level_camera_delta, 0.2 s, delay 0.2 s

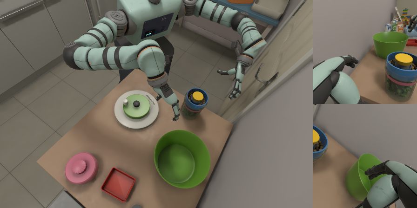R 77 506 288, -2 100 -1, 67 0 -75, 81, tips 13 -10 103, 18 89 104, 3 89 105. L 332 544 436, -62 77 -11, -17 0 99, 81, tips 13 31 89, 18 -110 90, 3 -110 91. Base. Camera 687, 7 86 51, 100 -8 0

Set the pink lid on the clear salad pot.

R416501449500516499500t500500500i500500500m500500500 L474522468496496521500t500500500i500500500m500500500 B500500500
